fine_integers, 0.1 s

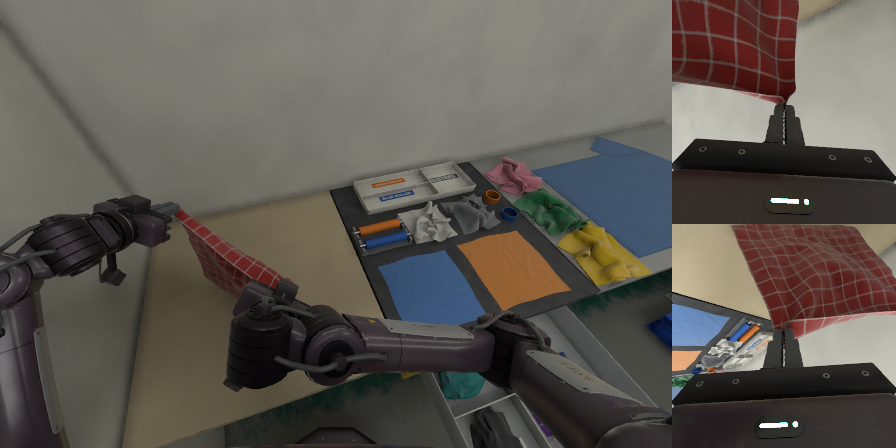R 376 99 1117, 68 6 -73, 29 89 34, 2. L 543 349 1170, 86 -12 -50, 25 95 19, 2. Base. Head 0 49. Camera 132 3 1591, 66 0 -75, 0 -100 0
37599,9873,111741,5217,23544,2912,213,54310,34947,117027,3844,20627,505,178,0,0,0,11,8488

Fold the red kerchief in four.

39784,8452,110575,4840,23734,1823,301,56525,33462,115940,3782,21148,214,284,-2,2,-3,6,8487
